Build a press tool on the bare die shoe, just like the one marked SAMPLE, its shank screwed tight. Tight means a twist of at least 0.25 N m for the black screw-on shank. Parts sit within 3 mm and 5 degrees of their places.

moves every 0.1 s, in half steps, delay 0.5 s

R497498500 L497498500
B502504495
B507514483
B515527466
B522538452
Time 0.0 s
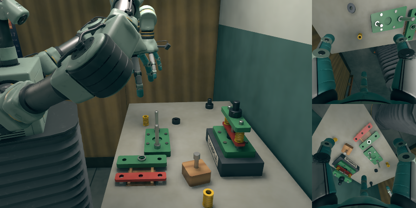C523 R481553413500600500466500594142t500418647i571541647m429541647e473524351 L489568510500600500534500406142t500582647i571459647m429459647e426522539

B527546442
B530550437
B530550437
B527546442
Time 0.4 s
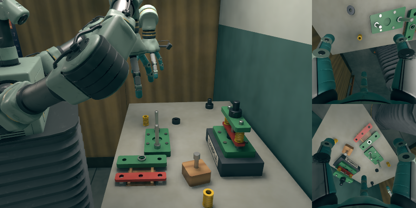C523 R480553412500600501470499595142t500418647i571541647m429541647e471524351 L492567508500600501530501405142t500582647i571459647m429459647e429522541

B521537452
B515526466
B508513483
hold
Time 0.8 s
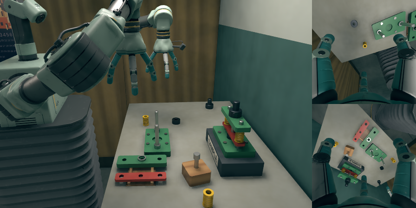C523 R481553419500600500487500599142t500418647i571541647m429541647e462524357 L509568511500600500514500401142t500582647i571459647m429459647e450522551

hold
hold
hold
hold
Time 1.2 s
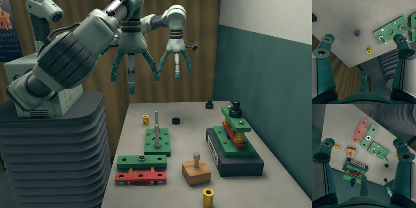C523 R481553420500600500499500600142t500418647i571541647m429541647e453524362 L521568509500600500501500400142t500582647i571459647m429459647e470522556

hold
hold
hold
hold
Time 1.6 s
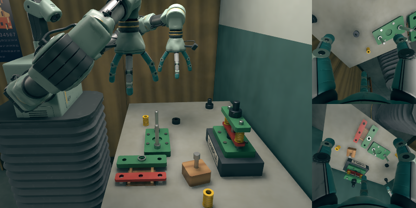C523 R480553419500600500500500600142t500418647i571541647m429541647e452524363 L520567507500600500501500400142t500582647i571459647m429459647e471522556

hold
hold
hold
R496504488t500506500i495497500m505497500 L498506503t500494500i495503500m505503500
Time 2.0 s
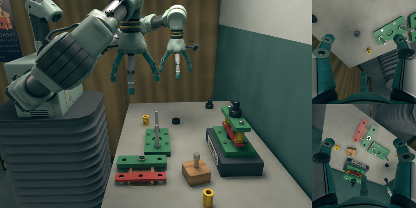C523 R481553420500600500499500600142t500418647i571541647m429541647e453524363 L521568508500600500501500400142t500582647i571459647m429459647e471522556

R495512469t500512500i490494500m510494500e476504475 L498516506t500488500i489506500m511506500
R491528437t500511500i490494500m510494500e458516453 L497532510t500489500i490506500m510506500
R489540409t500509499i491495499m509495499 L498546513t500491500i491505500m509505500
R487550387t500506500i491495500m509495500 L498556516t500494500i490506500m510506500
R486554378t500505500i490495500m510495500 L497564518t500495500i490506500m510506500
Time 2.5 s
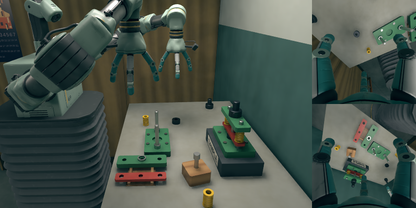C523 R481553419500600500500500600142t500418647i571541647m429541647e453524363 L521568508500600500501500400142t500582647i571459647m429459647e471522556

R488556376t500506500i490494500m510494500 L499566519t500495500i491505500m509505500
R487552383t500507500i490494500m510494500 L499568522t500493500i490506500m510506500
R490542404t500508500i490494500m510494500 L499568522t500492500i490506500m510506500
R493530431t500508500i490494500m510494500 L499568522t500492500i490506500m510506500
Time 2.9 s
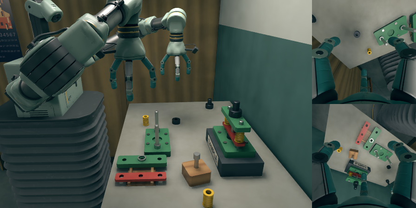C523 R480557411500600500500500600121t500431647i559534647m441534647e446526356 L521572509500600500501500400122t500569647i560466647m440466647e472525558

R495516462t500508500i490494500m510494500 L499568522t500492500i490506500m510506500
Rt500508500i490494500m510494500 L499568522t500491500i491505500m509505500
Rt500508500i490495500m510494500 L501568520t500491500i495503500m505503500
R497498500t500511500i495497500m505497500 L501568520t500490500i497502500m503502500
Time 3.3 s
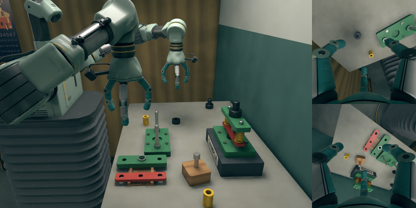C523 R478566390500600501499499600098t500439647i547527647m453527647e433534344 L521583511500600500501500400099t500562647i548472647m452472647e473532563

Rt500512500i496498500m504498500 L499568519t500499499i498501499m502501499
Rt500512500 L498566520t500493499i488507497m512507497
R496496502t500506499i490494497m510494497 L499568519t500496500i499500500m501500500
Rt500503500i499499500m501500500 L499568522t500495500
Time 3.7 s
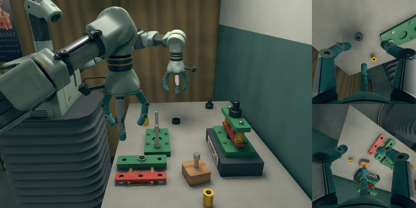C523 R478570381500600500499500600073t500449647i536521647m464521647e427538340 L521595515500600500501500400074t500551647i536479647m464479647e473539567

Rt500502500 L501566520t500497500i505497501m495497501
L499564519498498499500
Rt500501500 L498558516
Ri501501500m499500500 L499548512
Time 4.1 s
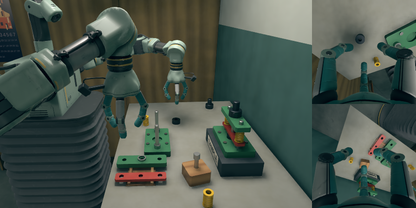C523 R478571381500600500499500600055t500463647i530517647m470517647e427538340 L522606518500600500501500400061t500544646i531482646m469482646e474546570

L499534509
L499522504
L498510503
hold
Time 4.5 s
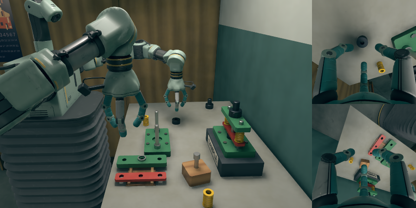C523 R478570381500600500500500600049t500466647i528516647m472516647e427538340 L522618521500600500501500400059t500538646i532481647m468481647e474553572

hold
hold
hold
hold
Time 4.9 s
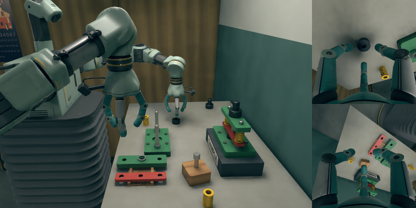C523 R478570381500600500500500600050t500467647i529517647m471517647e427538340 L522625522500600500502500400060t500538646i532481647m468481647e473557573

R497494505 L496496502
L495496504
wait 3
L499504502
L499514502
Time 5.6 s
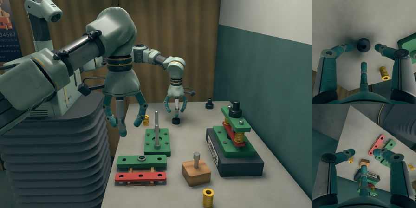C523 R478570381500600500500500600050t500467647i529517647m471517647e427538340 L522625522500600500502500400060t500538646i532481647m468481647e473558573

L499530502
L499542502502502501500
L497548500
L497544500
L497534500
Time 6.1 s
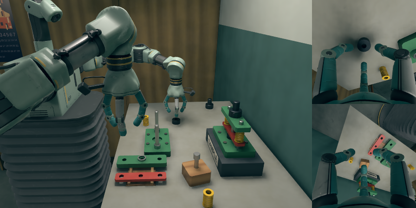C523 R477570381500600500500500600050t500467647i529517647m471517647e427538340 L522625522500600500502500400060t500538646i532481647m468481647e473558573

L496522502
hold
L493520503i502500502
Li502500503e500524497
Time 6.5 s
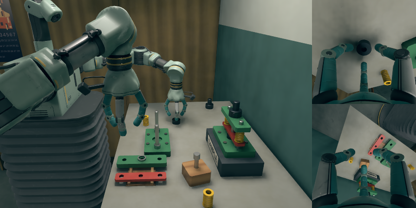C523 R477570381500600500500500600050t500467647i529517647m471517647e427538340 L522631522500600500501500400060t500538646i532481647m468481647e474561572

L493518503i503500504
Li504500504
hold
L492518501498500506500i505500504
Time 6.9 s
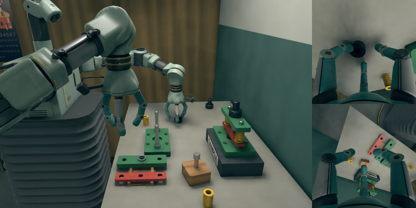C523 R477570381500600500500500600050t500467647i529517647m471517647e427538340 L523634522502600501501501400059t500538646i531481644m468481647e474563572

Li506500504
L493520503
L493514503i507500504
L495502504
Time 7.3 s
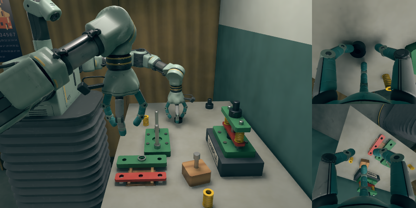C523 R477570381500600500500500600050t500467647i529517647m471517647e427538340 L523634522502600501501501400058t500538646i530481645m468481647e474564572

L499484509497500508500i508500504
L506462516496500509500
L512454521i508499503
L511458520497500505500i499499499
L507476515498500503500i496500497
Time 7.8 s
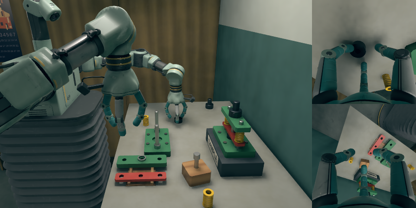C523 R477570381500600500500500600050t500467647i529517647m471517647e427538340 L523634522503600501501501400058t500538646i531481646m468481647e474564572

L501492508i495500497
L499500504
hold
hold
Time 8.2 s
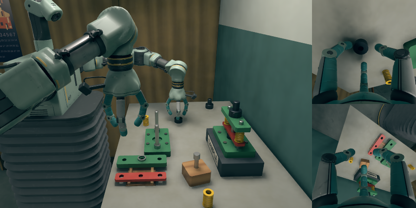C523 R478570381500600500500500600050t500467647i529517647m471517647e427538340 L524629524499600500501500400063t500538646i539481650m468481647e474561572

hold
hold
L499506502500500497500
L500518503501500496500
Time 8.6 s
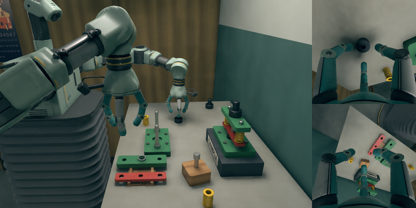C523 R477570381500600500500500600050t500467647i529517647m471517647e427538340 L525627525497600499501499400060t500538646i533481647m468481647e474560572

L502534501
L502542501501500496500
L502540501
L500530503
L499516502
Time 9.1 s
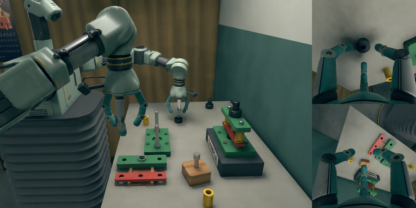C523 R477570381500600500500500600050t500467647i529517647m471517647e427538340 L525628525498600499501499400060t500538646i533481647m468481647e474560573

hold
hold
hold
Lt500496500i496502500m503502500
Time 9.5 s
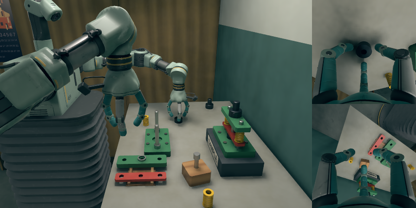C523 R478570381500600500500500600050t500467647i529517647m471517647e427538340 L526634525500600500501500400060t500538646i533481647m468481647e474564572

Lm504503500
Lt500496500i496502500
Lt500496500i496502500m504502500
Lt500496500i496502500m504502500
Lt500496500i496502500m504502500
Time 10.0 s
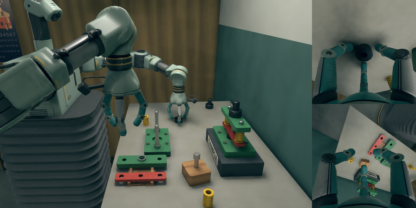C523 R477570381500600500500500600050t500467647i529517647m471517647e427538340 L526636525500600500501500400060t500538646i533481647m468481647e474565572

Lt500496500i496502500m504502500
Lt500496500i496503500m504502500
Lt500496500i496503500m504502500
Lt500496499i495503498m506503498
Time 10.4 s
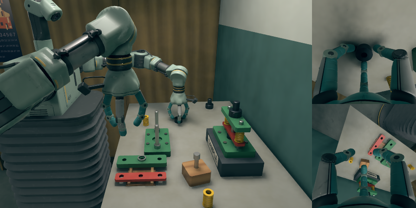C523 R478570381500600500500500600050t500467647i529517647m471517647e427538340 L526636525500600500501500400050t500533646i529483647m472484646e474565572

Lt500486494i482510491m518511491
Lt500477489i471516482m529517482
L498496503t500474487i468518479m532519479
L497482500t500475488i469518481m532518480
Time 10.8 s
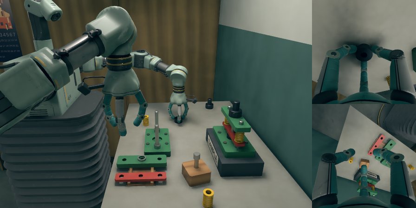C523 R477570381500600500500500600050t500467647i529517647m471517647e427538340 L526636525500600500501500400040t500528647i524486647m476486647e474565572

L496462499500498500500i470518481
L490434486500496500500
L480412469500490500500
L466402444500484500500
L455402422500478500500
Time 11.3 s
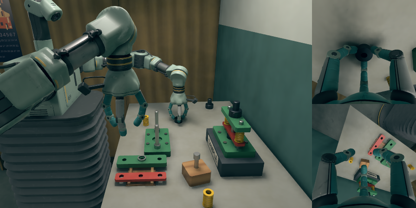C523 R478570381500600500500500600050t500467647i529517647m471517647e427538340 L526637525500600500501500400036t500526646i522487646m477487646e474565572

L447406409500476500500
L443408401500474500500
L441410399500472500500
L443412398500470500500
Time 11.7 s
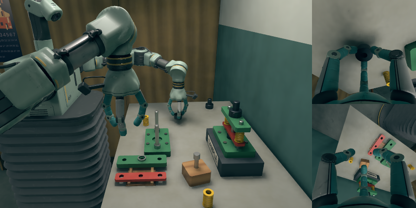C523 R478570382500600500500500600050t500467647i529517647m471517647e427538340 L525629524500600500503500400036t500526646i522487646m477487646e474560572

L440422394500470500500
L439436393500470500500
L438462390500470500500
L437492392500470500500
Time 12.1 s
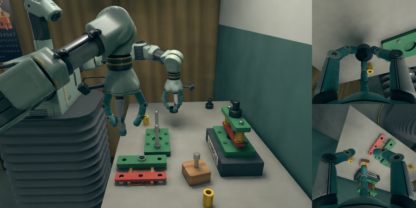C523 R477570381500600500500500600050t500467647i529517647m471517647e427538340 L517613510500600500516500401036t500526646i522487646m477487646e476552567

L444532403498472499500
L452568419498476496500e519566435
L465600446498484489500
L476616468500490483500
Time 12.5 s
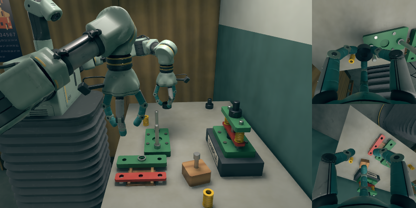C523 R478570381500600500500500600050t500467647i529517647m471517647e427538340 L508601492501600500533500406036t500526646i522487646m477487646e479545556

L486612485499496480500
L491596496498498482500
L496568499499500487500
L496540502
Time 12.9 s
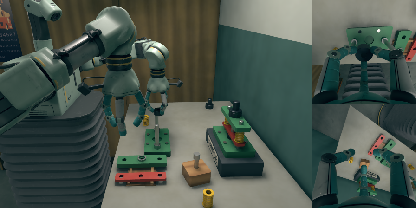C523 R477570381500600500500500600050t500467647i529517647m471517647e427538340 L499604475501600500548500412036t500526646i522487646m477487646e482548544

hold
hold
hold
hold
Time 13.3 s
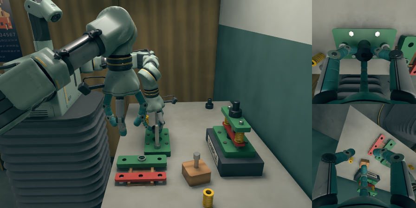C523 R478570381500600500500500600050t500467647i529517647m471517647e427538340 L497622471511599501551495414036t500526646i522487646m477487646e483561541

hold
L499498502m532516480
L500502503497500500500
L502504504
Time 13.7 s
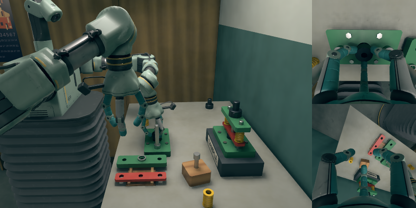C523 R478570381500600500500500600050t500467647i529517647m471517647e427538340 L497628471514599500551493414036t500526646i522487646m477487646e483565540

L500506503
L499504502
L494504501
L492502501
L490500500
L493500503499500502500
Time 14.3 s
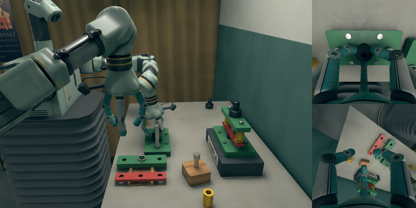C523 R478570381500600500500500600050t500467647i529517647m471517647e427538340 L497629471514599500551493414036t500526646i522487646m477487646e483565541

L496500502499500509500
L500502503498500516500
L503504502499500522500
L506506502499500522500
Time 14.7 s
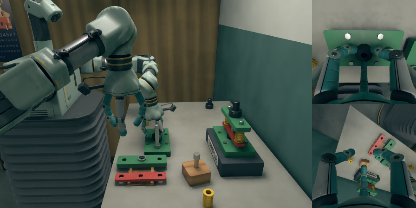C523 R478570381500600500500500600050t500467647i529517647m471517647e427538340 L497630471514599499551492414036t500526646i522487646m477487646e483566541

L503508502
L503506502500500507500
hold
hold
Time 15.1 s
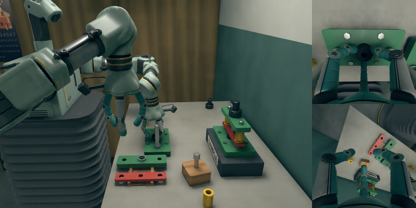C523 R478570381500600500500500600050t500467647i529517647m471517647e427538340 L497631471508600499551495414036t500526646i523487646m478487646e483567541

hold
R499510509 L499500502t500481492i477514488m525514487
R501526520 Lt500493498i492505497m509505497
R503552537 Lt500501500i501500500m499500500
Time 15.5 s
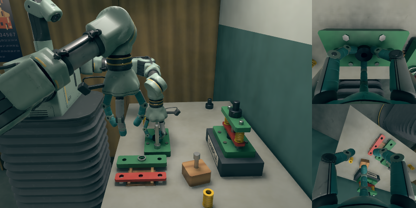C523 R477570381500600500500500600050t500467647i529517647m471517647e427538340 L497632471500600499552499414036t500526646i522487646m477487646e483569541

R506576551498500499500 L499498502t500502500i502499500m498499500
R506594563 L498486503t500503500i502499500m498498500
R507604569 L498466503t500503500i503498500m497498500
R508608572 L498432503t500506500i506497500m494497500
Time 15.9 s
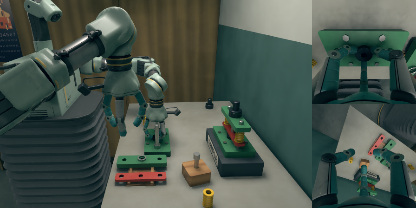C523 R477571382500600500499500600050t500467647i529517647m471517647e427538340 L497632471500600499552499414036t500526646i522487646m477487646e483569540

R507610573 L498400503e503442500
R507610573 L495378507t500504500
R507610573 L495370514
R508608572 L491376533502498501500
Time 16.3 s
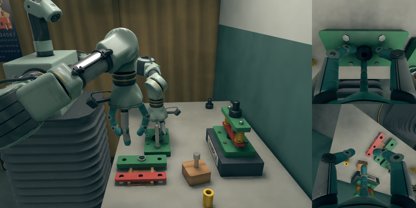C523 R479584390500600499500501600051t500467647i529517647m471517647e432543341 L498632471500600499552499414043t500529646i525485646m474485646e483569540

R507604566 L487388557i501499500
R505588555e542544530 L481408585502496501500
R503570541e528536520 L479426605500494500500
R500546524 L476440620500492500500
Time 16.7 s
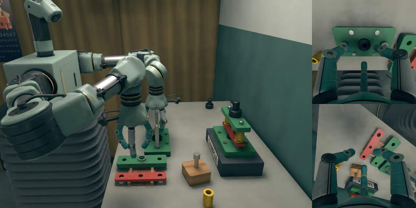C523 R481602401500600499500501600051t500467647i529517647m471517647e440552344 L498616471500600499552499414054t500535646i530483646m469482646e483560541

R499526512 L474446626500492500500
L474448629502492501500
L474450629502492501500
L474450629
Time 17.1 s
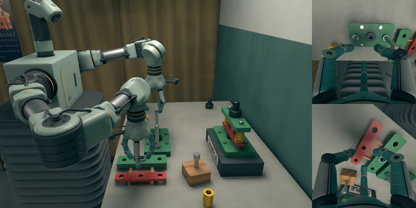C523 R482619411500600499500501600051t500467647i529517647m471517647e449561349 L496599481500600499553499415056t500536646i531482646m469482646e481547548

L474450629500494500500
L474450629500492500500
L474450629500492500500
L476450627502492501500
